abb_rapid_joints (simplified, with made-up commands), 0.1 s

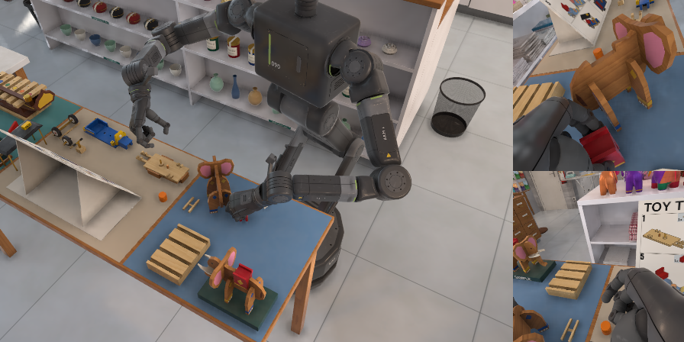R joints 39 57 -38 108 88 -50 34, 465 -164 190, -15 69 -70, 98 21 0, 33, tips 15 14 111, 15 80 112, 6 43 74, -10 40 66, -21 39 59. L joints 35 45 -49 107 69 -59 0, 406 122 37, -19 -17 -97, -68 73 0, 22, tips 15 -27 125, 24 -65 126, 6 -64 126, -10 -40 65, -22 -39 59. Torso joints 338. Base. Camera 994 720 1149, -49 -45 -74, -67 74 0
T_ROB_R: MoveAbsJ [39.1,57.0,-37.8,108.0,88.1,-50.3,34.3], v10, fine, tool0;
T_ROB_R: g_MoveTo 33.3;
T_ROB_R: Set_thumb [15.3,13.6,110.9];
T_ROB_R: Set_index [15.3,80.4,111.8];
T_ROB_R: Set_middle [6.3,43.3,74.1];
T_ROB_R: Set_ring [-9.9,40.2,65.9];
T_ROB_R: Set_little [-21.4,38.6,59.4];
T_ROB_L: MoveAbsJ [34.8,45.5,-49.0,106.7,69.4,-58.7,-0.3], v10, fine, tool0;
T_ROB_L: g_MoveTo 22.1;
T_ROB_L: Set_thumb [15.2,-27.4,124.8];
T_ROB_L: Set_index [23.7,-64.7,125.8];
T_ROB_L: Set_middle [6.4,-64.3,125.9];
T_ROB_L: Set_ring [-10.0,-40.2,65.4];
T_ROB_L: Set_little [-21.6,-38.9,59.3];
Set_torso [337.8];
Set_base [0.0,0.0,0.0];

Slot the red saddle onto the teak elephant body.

T_ROB_R: g_MoveTo 34.9;
T_ROB_R: Set_thumb [15.3,12.5,110.5];
T_ROB_R: Set_index [15.1,81.2,111.7];
T_ROB_R: Set_middle [6.3,43.4,74.5];
T_ROB_R: Set_ring [-10.1,40.4,66.2];
T_ROB_R: Set_little [-21.2,38.4,59.5];
T_ROB_L: MoveAbsJ [35.0,45.6,-48.9,107.1,69.4,-59.0,0.0], v20, fine, tool0;
T_ROB_L: g_MoveTo 6.3;
T_ROB_L: Set_thumb [17.2,-47.3,118.8];
T_ROB_L: Set_index [22.9,-56.6,122.9];
T_ROB_L: Set_middle [5.6,-54.3,121.9];
T_ROB_L: Set_ring [-10.0,-40.2,62.9];
T_ROB_L: Set_little [-20.5,-38.9,56.8];
